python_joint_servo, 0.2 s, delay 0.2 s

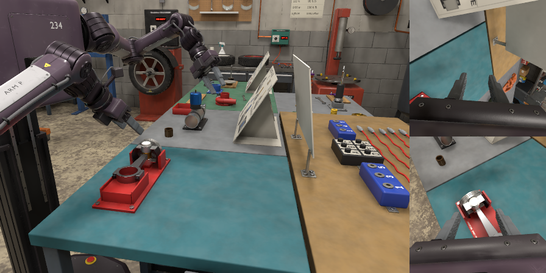R joints 52 25 -68 132 -71 -34 -86, 288 116 163, 13 66 -74, 98 -19 0, 68. L joints 129 117 -108 123 -73 3 -2, 424 431 242, 63 -23 -74, 74 -9 66, 41. Torso joints 740. Base. Camera 838 -504 438, -42 84 -35, 89 45 1
right.servo_j([0.916, 0.429, -1.185, 2.302, -1.235, -0.591, -1.496])
right.gripper.move(0.068)
left.servo_j([2.257, 2.051, -1.881, 2.143, -1.271, 0.060, -0.028])
left.gripper.move(0.041)
torso.move(0.740)
base.move(0.000, 0.000, 0.000)

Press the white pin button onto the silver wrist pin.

right.servo_j([0.978, 0.649, -1.099, 2.464, -1.240, -0.411, -1.448])
right.gripper.move(0.077)
left.servo_j([2.257, 2.051, -1.881, 2.139, -1.270, 0.061, -0.031])
